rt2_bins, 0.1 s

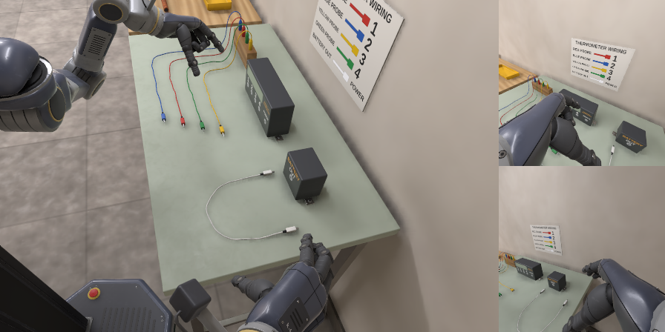R 520 -84 349, -8 69 -72, 89 38 27, 96, tips 15 -12 123, 21 106 124, 4 106 125, -13 107 122, -28 104 102. L 403 430 340, 58 -31 -75, -48 -88 -1, 69, tips 15 11 123, 15 -102 125, 6 -44 75, -10 -40 66, -21 -39 60. Base. Camera 446 -270 800, 7 63 -78, 100 -3 7

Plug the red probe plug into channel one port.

0 128 128 128 128 128 128 0 128 128 128 128 128 128 128 128 128 128 128 128 128 128 128 123 134 115 130 130 120 122 128 127 128 128 129 127 128 128 128 128 128 128 128 128 128 128 128 128
